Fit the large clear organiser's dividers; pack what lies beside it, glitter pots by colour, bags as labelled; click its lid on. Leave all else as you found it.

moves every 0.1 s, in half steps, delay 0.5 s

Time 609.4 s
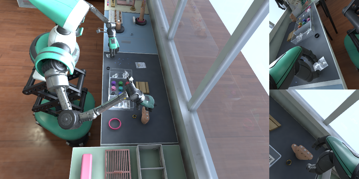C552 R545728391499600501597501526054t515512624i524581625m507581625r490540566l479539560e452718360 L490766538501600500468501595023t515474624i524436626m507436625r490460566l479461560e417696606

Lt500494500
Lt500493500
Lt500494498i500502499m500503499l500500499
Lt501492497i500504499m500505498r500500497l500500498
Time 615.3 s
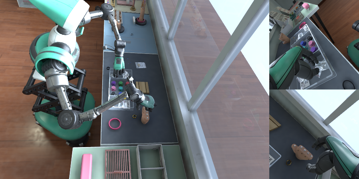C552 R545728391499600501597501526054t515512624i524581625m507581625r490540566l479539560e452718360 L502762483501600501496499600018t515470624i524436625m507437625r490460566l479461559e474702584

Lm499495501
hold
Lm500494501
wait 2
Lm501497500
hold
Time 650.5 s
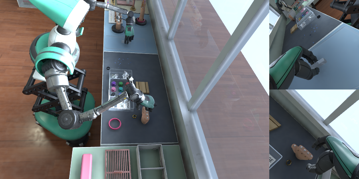C552 R545728391499600501597501526054t515512624i524581625m507581625r490540567l479539560e452718360 L519763581500600500495500600010t515467624i524442626m506442626r490460566l479461559e441699604

L497468406500466500500r500500497l501499497
L498472398498464500500t501485495i498507497m499508496r500500497
L500476394498464498500l500500498
L498480394500462498500t502485495r500500497l500500498
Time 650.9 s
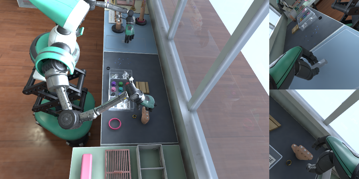C552 R545728391499600501597501526054t515512624i524581625m507581625r490540567l479539560e452718360 L519759579500600501493499600008t515466624i523443625m506442625r490460565l479461558e440698604

L498480394500462500500
L498480392498462500500
L498484392498462498500r500499498l500499498
L498486392498462498500
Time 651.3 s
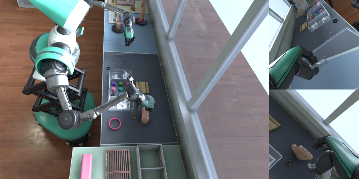C552 R545728391499600501597501526054t515512624i524581625m507581625r490540567l479539560e452718360 L519753559501600501468499595007t515465624i524443625m507443625r490460561l479460555e435697605

L498486392498462498500e566496478
L498486392500462500500t501485495r499499499l500499499
L500488392500462500500
L500490392498462498500
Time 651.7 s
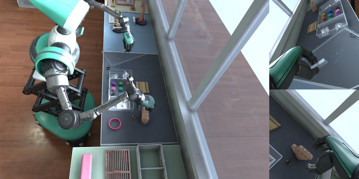C552 R545728391499600501597501526054t515512624i524581625m507581625r490540567l479539560e452718360 L518749536501600502444499583007t515465624i523443625m507443625r490460559l479460553e437697605

L498492392498462498500r500498499
L498492392498462500500
L498496392500462500500e601498396
L498498392500462498500e591496383
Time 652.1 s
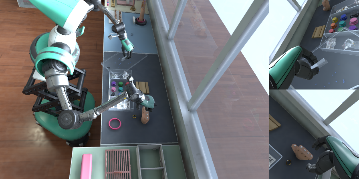C552 R545728391499600501597501526054t515512624i524581625m507581625r490540567l479539560e452718360 L518747510501600503421499562007t515465624i523443625m507443625r490459557l478459551e456697598

L496500390500462498500e580498372
L496502390498462500500e566504365
L496504392498464500500e549506363
L494508398500466500500e532508368
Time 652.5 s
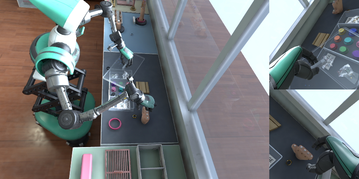C552 R545728391499600501597501526054t515512624i524581625m507581625r490540567l479539560e452718360 L518746490501600502409500541007t515465624i523443625m507443625r490457556l478458551e473698585

L494510420500472498500e518508394
L495508444500482498500e507506427
L497506472498492500500e503504464
L499498492498498500500
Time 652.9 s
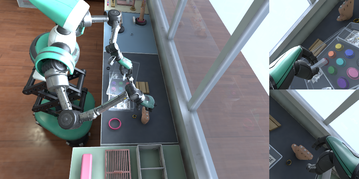C552 R545728391499600501597501526054t515512624i524581625m507581625r490540567l479539560e452718360 L518746467501600502401501514007t515465624i523443625m507443625r490457556l478458551e490698559

hold
hold
L494504501498502504500
L490512503497502508500
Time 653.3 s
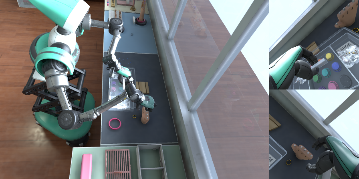C552 R545728391499600501597501526054t515512624i524581625m507581625r490540567l479539560e452718360 L517749451502600503400502496007t515465624i523443625m507443625r490457556l478458551e495699535

L492514503499502506500
L496514502
L500512500
L500510500
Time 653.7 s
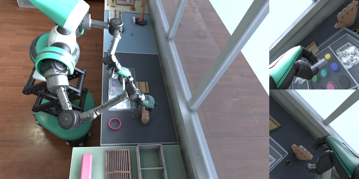C552 R545728391499600501597501526054t515512624i524581625m507581625r490540567l479539560e452718360 L517748451502600502400502496007t515465624i523443625m507443625r490457556l478458551e495699535

L496506504i499506498m499508497
L491506507500500502500
L489506507
L489506507
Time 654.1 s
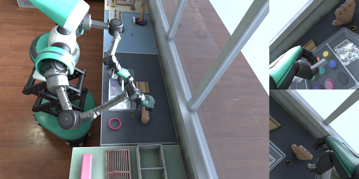C552 R545728391499600501597501526054t515512624i524581625m507581625r490540567l479539560e452718360 L516752452498600501400498497007t515465624i523443625m507443625r490457556l478458551e494701536

L492504505500500496500
L494508505499500494500
L494510503499500492500
L496510502499500492500
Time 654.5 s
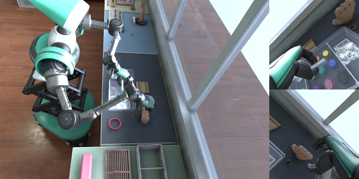C552 R545728391499600501597501526054t515512624i524581625m507581625r490540567l479539560e452718360 L515752452498600501400498497007t515465624i523443625m506443625r490457556l478458551e494702536

L496510502
L498512502
L498512502
hold
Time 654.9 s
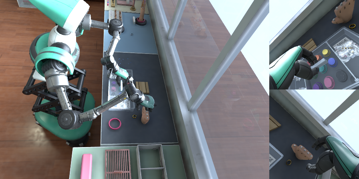C552 R545728391499600501597501526054t515512624i524581625m507581625r490540567l479539560e452718360 L514754453500600501400501497007t516465624i523442625m506443625r490457556l478458551e494702537

hold
Lt500486495
hold
L498510502
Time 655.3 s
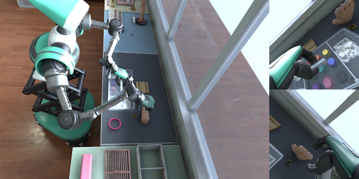C552 R545728391499600501597500526054t515512624i524581625m507581625r490540567l479539560e452718360 L514754453504600500400504497007t516465624i523443625m506443625r490457556l478458551e494703537

L498500502
L500488502
L504478502500500504500
L508468499
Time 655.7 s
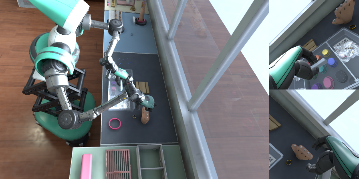C552 R545728391499600501597501526054t515512624i524581625m507581625r490540567l479539560e452718360 L514754453504600500400504497007t515465623i523442625m506443625r490457556l478458551e494703537

L514474497500498502500
L520482494500498502500e501486494
L516492495500500502500e500488496
hold
